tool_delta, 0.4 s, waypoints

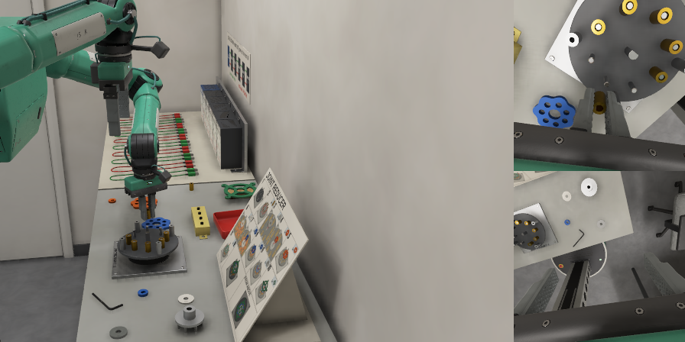R -268 333 1111, 0 100 0, 6 0 -100, 110. L -306 736 1517, 0 100 0, -80 0 -60, 14. Base. Camera 843, 0 37 93, 100 -1 0

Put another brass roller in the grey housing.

R500500500500500500500 L510509502500500500486 B500500500
